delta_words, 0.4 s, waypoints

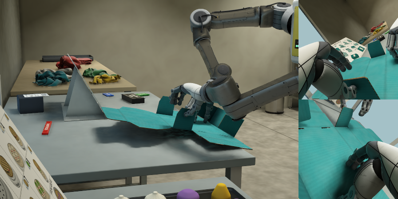R 210 379 1623, -19 98 -11, -71 -21 -67, 70, tips 12 7 134, 25 94 135, 7 94 135, -11 94 131. L 124 292 1417, -36 80 48, 48 60 -64, 42, tips 15 -28 133, 24 -84 136, 6 -89 135, -11 -91 131. Base. Camera 1182, 0 18 98, 100 0 0

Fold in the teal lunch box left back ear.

R left 4 down 16 tipaway 1 tipright 9 close 15t501504501i500500500m501501501r500500500 L left 19 down 27 away 49 tipnear 7 cw 12 tipright 5 open 13t497514501i501500500m501502500r500505500 B500500500
